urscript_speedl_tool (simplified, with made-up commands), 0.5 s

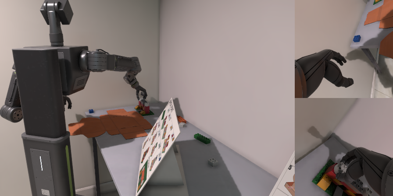R -49 484 1702, 1 100 -3, 93 0 37, 27, tips 13 17 105, 20 58 105, 5 56 105, -8 36 47, -18 35 43. L -572 502 1512, 0 100 0, -27 0 -96, 49, tips 13 -8 104, 20 -70 106, 5 -70 105, -8 -34 55, -18 -33 50. Base. Camera 570, 0 27 96, 100 0 0

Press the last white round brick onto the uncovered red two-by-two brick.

right: speedl(in_tool([-0.002, -0.001, -0.033, 0.00, 0.00, 0.00]), a=5)
right: rq_move(141)
right: set_thumb([0.000, -0.004, 0.000])
right: set_index([0.000, 0.006, 0.000])
right: set_middle([0.000, 0.009, 0.000])
right: set_ring([-0.002, -0.001, 0.011])
right: set_little([-0.001, -0.003, 0.010])
left: speedl(in_tool([0.000, 0.000, 0.000, 0.00, 0.00, 0.00]), a=5)
left: rq_move(100)
left: set_thumb([0.000, 0.000, 0.000])
left: set_index([0.000, 0.000, 0.000])
left: set_middle([0.000, 0.000, 0.000])
left: set_ring([0.000, 0.000, 0.000])
left: set_little([0.000, 0.000, 0.000])
set_base([0.000, 0.000, 0.000])
